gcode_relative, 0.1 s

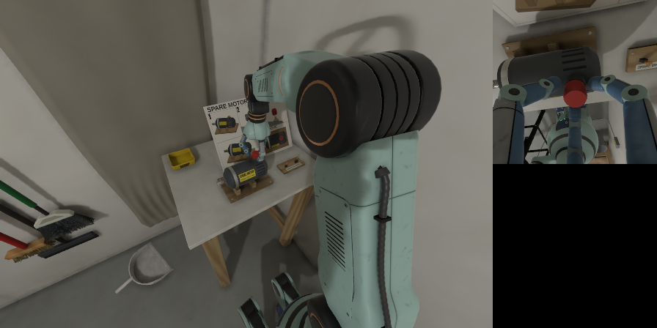R 460 -134 143, -1 0 -100, -67 -74 1, 42, tips 0 -29 147, 25 15 146, -25 15 146. Base. Head -32 43. Camera 53 166 558, 62 -39 -68, -53 -85 0

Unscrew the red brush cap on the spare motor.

G91 G1 X0.0 Y0.0 Z0.0 A0.0 B0.0 C0.0 S40.2
M100 (thumb) 0.0 2.7 0.8
M100 (index) -2.1 -1.1 0.0
M100 (middle) 2.1 -1.1 0.0
